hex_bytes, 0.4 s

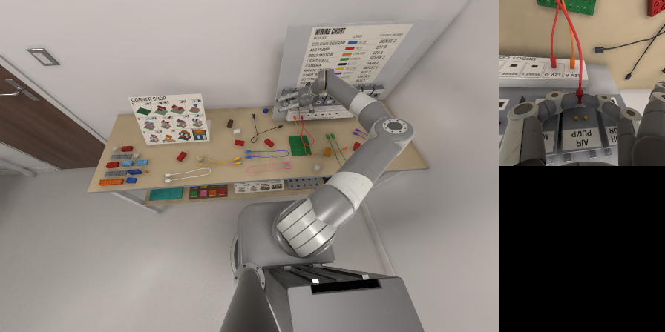R 299 735 817, -18 90 41, -98 -12 -16, 5, tips 0 -19 158, 30 124 158, 0 9 161, -30 126 156. Base. Head -4 62. Camera 924, 0 88 47, 100 0 0

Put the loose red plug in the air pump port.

7F87FC8017D78047AFFFF800800800800800800800800800800800800800800800800800
